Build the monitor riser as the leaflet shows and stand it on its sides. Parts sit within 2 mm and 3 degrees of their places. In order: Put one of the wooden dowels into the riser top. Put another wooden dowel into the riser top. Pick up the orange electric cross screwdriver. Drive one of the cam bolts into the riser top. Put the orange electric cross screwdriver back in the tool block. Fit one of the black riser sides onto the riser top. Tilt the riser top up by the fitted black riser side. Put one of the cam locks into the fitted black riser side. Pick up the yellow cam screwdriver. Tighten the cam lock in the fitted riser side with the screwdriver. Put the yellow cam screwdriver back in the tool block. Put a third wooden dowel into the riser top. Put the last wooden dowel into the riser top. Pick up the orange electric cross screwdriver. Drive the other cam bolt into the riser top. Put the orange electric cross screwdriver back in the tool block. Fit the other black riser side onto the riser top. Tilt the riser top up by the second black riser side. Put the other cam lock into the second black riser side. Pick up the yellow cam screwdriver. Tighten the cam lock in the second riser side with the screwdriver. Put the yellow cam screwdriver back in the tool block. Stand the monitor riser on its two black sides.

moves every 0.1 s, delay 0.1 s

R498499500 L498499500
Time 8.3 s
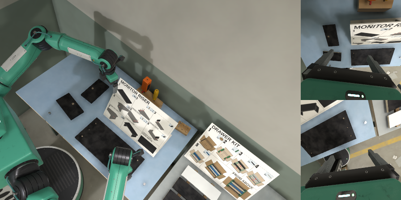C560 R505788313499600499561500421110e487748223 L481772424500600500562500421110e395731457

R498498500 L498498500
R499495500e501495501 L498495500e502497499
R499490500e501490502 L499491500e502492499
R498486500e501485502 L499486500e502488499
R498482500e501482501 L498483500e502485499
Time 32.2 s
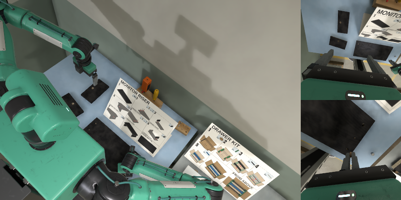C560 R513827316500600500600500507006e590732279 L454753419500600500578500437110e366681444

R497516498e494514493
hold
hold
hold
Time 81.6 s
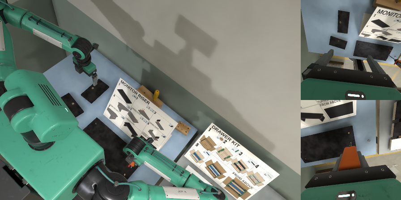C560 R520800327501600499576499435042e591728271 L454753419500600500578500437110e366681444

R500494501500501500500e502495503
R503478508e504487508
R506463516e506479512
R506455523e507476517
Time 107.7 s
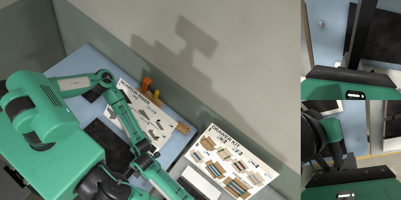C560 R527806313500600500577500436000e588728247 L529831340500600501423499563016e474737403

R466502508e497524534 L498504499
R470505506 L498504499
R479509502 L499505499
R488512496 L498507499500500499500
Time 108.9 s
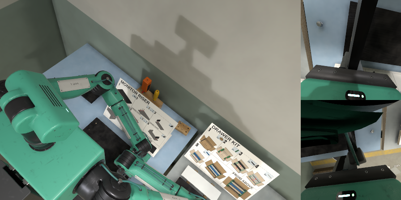C560 R510812315500600500577500436000e584743262 L529833340499600500422499563016e474739402

R500509499 L499514499
R500509500 L499515499
R500510500 L499517499
R500511500 L499517499
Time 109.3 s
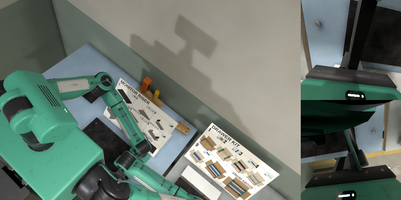C560 R510815315500600500577500437000e583744261 L529835340499600501422499563016e474740401

R500512500 L499518499
R501514500 L499520499
R501515500 L499520499e493517495
R501518500 L499520499e491520495
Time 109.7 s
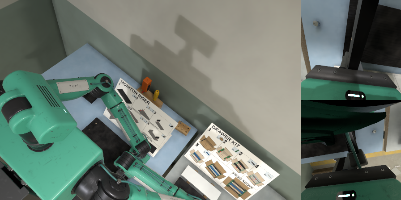C560 R510817315500600500577500437000e583745261 L529838340499600501422499563016e473742400

R501520500 L500520499e490521495
R501519500 L499519499
hold
hold
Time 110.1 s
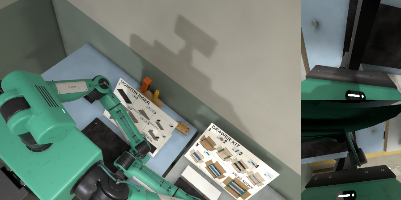C560 R510817315500600500577500437000e583745261 L529839340500600501423499563016e472745400

R500514500 L499514499
R500509499500500500500 L499509499
R499504499e500500503 L499504499
R501497499 L499500499499500499522
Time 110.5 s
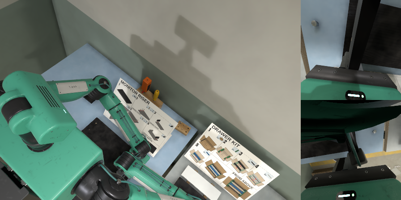C560 R510817315500600500577500437000e583746261 L529839340499600501423499563016e472745400

R510483498 L499499499
R521471496
R534476486
R542489475
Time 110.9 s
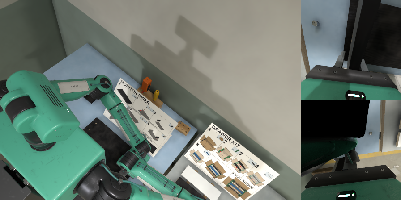C560 R517810314500600500577500437000e587735253 L529839340500600501423500563038e471745401

R540498466500497500500
R534501465500492500500 L498498498
R524505475500485499500 L490491491
R515509488500479499500 L482483483
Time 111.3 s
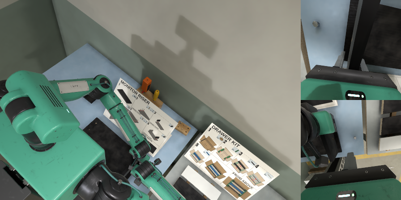C560 R533809301500600500582500443000e585719231 L529838339500600500423500563038e471745401

R511517498500467499500e501497501 L478479479
R510523502499457500530e505501510 L480480480500500501462
R507526506499452500500e506507517 L487488487
R503526508500451499500e506511521
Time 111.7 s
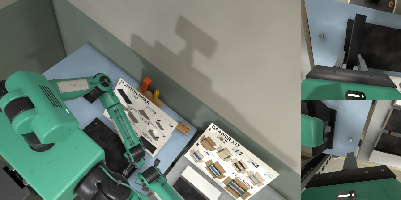C560 R539817300500600500600500492021e586719234 L521829331500600500423500563019e472743402

R501526509500451499500e507511523
R500526510500452500500
R500528508500461500500
R499529506500471499500
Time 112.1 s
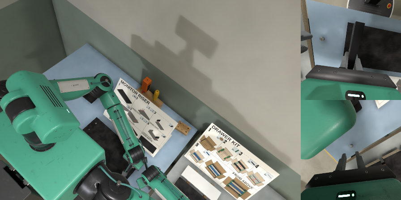C560 R540828304499600500581500558030e588724244 L521829330499600501423499563016e472743401

R499519503500484499500
L498498499499499499500
L497490500497499497500
L496482501496499495500
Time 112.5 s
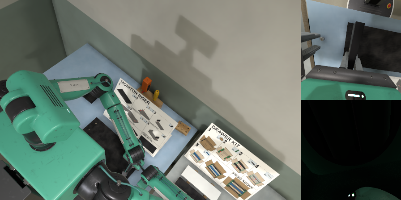C560 R540835305500600500568500573030e588727247 L521829330499600501423499563016e472743401

L496476503495499494500
L495473504494499493500
L492466506492499491500
L489458508491500490500
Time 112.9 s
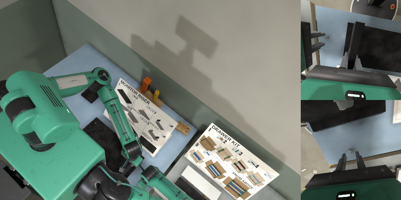C560 R540835305500600500568500573030e588727247 L519819331508599494423510563016e466738412

L487456510491500489500
L485457511491500489500
L484459513491500489500
L483460514491500489500
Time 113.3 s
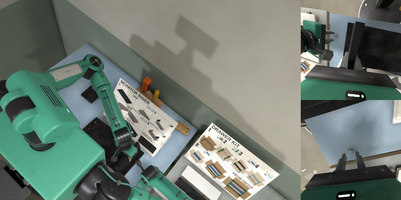C560 R540835305500600500568500573030e588727247 L514803335522596483426528561016e457734423

L481461515491500489500
L480462516491500489500
L479464517491500490500
L479467517492500490500
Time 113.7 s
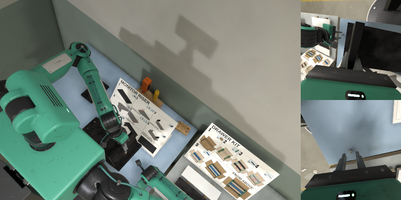C560 R540835305500600500568500573030e588727247 L507787341536588471431547556016e440729436

L485478511494500493500
hold
hold
hold
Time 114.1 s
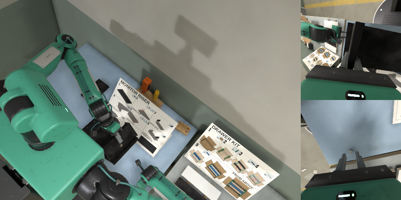C560 R539835305500600500568500573030e588727247 L501778346544582464437557552016e426727442

hold
hold
hold
R498499500
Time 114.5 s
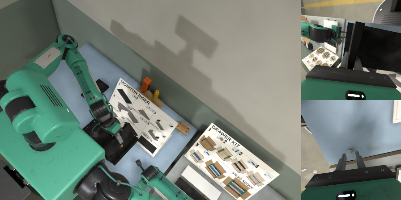C560 R540835305500600500568500573030e588727247 L501779346544582464436557552016e427727442

R498499500
hold
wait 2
R498507500500498500500
R498515500500496500500
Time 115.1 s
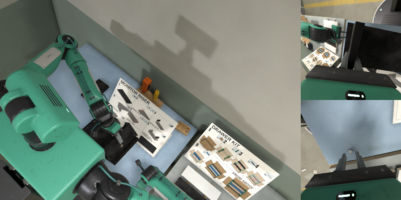C560 R540835305500600500568500573030e588727247 L501779346544582464436557552016e427727442

R499517500500495500500
R499514500500496500500
R499510499
R498506499500500500470
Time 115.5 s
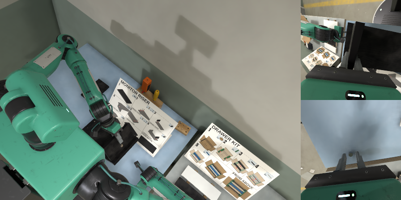C560 R539842305500600500564500577030e588731250 L501779346544582464436557552016e427727442

R499503500
L498498500499500499500
L498498500
R499497500
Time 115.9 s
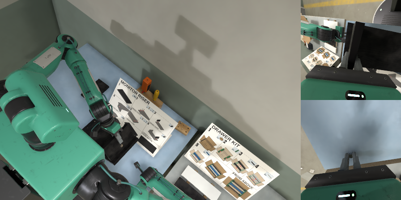C560 R539843305500600500564500577013e588731251 L501779346544582464436557552016e427727442

R499483500
R498467500e504481492
R495458503502500502500
R491456507505500505500
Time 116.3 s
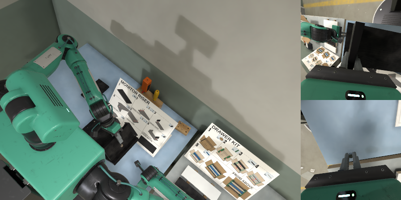C560 R539834305499600501564500577013e588727248 L501779346544582464436557552016e427727442

R486454514509499511500
R479450520514499516500
R476448524517500519500
R474448525517500520500
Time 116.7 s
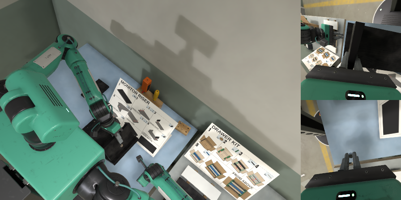C560 R533814312482597516564500577013e588716238 L501779346544582464436557552016e427727442

R475448525517500520500
R476448525517500520500
R475446525518500520500
R475447525517500520500
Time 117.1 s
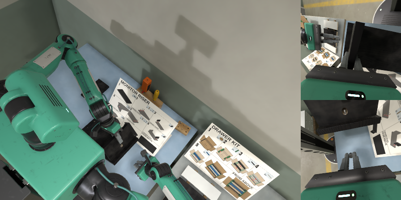C560 R521789324452578540564500577013e584707226 L501779346544582464436557552016e426727442

R474455525516500518500
R473468526513500515500e507504514
R472489525508499510500e515510528
R476506521
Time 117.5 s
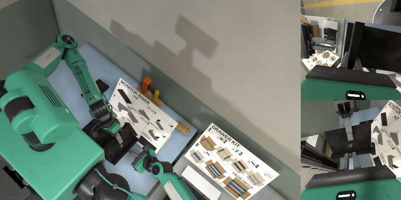C560 R512776333438559551564500577013e585707227 L501779346544582464436557552016e426727442

R484509512501500501500
hold
hold
R498500498
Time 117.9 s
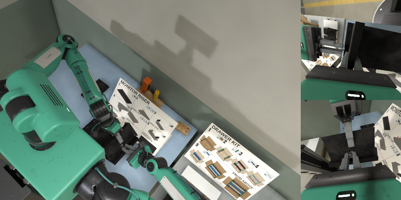C560 R507779337437557552564500577013e588711237 L501779346544582464436557552016e427727442

hold
hold
L499497500499499499500
R497500501
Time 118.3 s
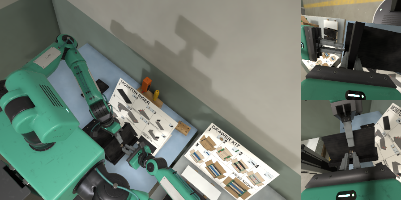C560 R507779337437557552564500577013e588711237 L501779346544582464436557552016e427727442

R495502502
R494504503500501500500
R493504503 L498498500
R493503503
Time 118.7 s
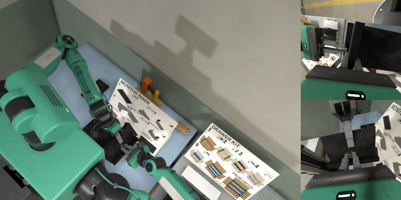C560 R506781338437557553564500577013e589713239 L501779346544582464436557552016e427727442

R495501503
R496500502
R495499502
R495499501
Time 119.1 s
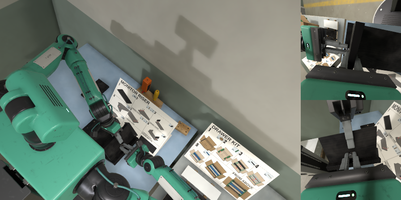C560 R505781339437557553564500577013e589714241 L501779346544582464436557552016e426727442

R495500500
hold
hold
R497500501499500500500
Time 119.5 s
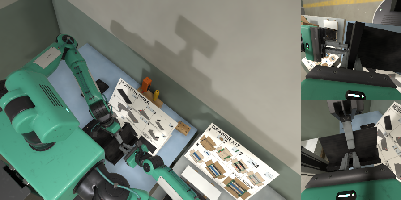C560 R504781339437557553564500577013e589714241 L501779346544582464436557552016e426727442

R498500502
R498500503
hold
hold
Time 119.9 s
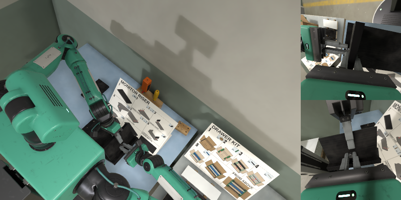C560 R504781339437558552564501577013e590714242 L501779346544583465436556552016e426727442

R496501501
R496501500
hold
hold
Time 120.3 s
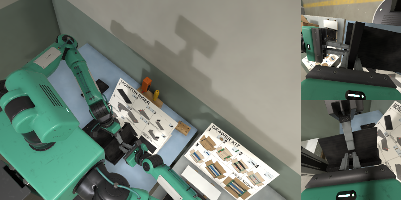C560 R504782340437557552564501577013e590715242 L501779346544582464436557552016e427727442

hold
R498500500
R497501501500500500513
hold
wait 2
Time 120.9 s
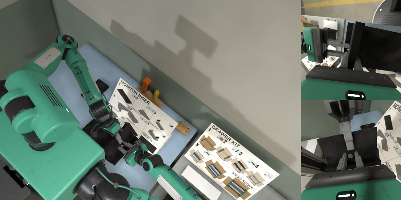C560 R504782340437557552564501577025e590715243 L501779346544582464436557552016e427727442

R499499498
R505493493
R513485488
R523476485498501499500
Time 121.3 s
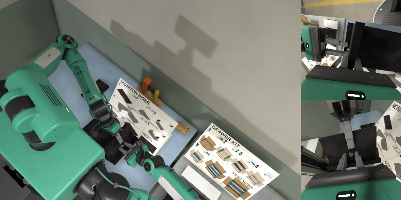C560 R506780338437557552564501577026e589714241 L501779346544582464436557551016e427727442

R530471490496502499524
R527474512491505499500
R522480536485508498500e518489538
R518484550483510497500
